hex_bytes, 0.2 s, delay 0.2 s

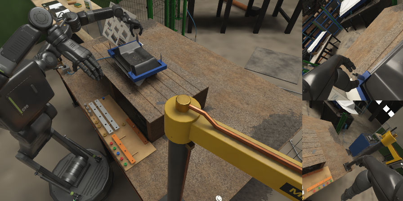R -272 451 595, -1 100 0, 94 0 -33, 96, tips 15 -12 123, 21 106 124, 4 106 125, -13 107 122, -28 104 102. L -148 703 1361, 3 100 4, -93 5 -37, 32, tips 15 -23 125, 23 -71 125, 6 -70 126, -10 -41 66, -21 -39 59. Base. Camera 1090, -4 73 69, 100 5 0

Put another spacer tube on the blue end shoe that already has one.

80080080080080080000080080080080080080080080080080080080080080080097193372B7FE7FF81BA8B800800800800800800800800800800800800800800800800800800
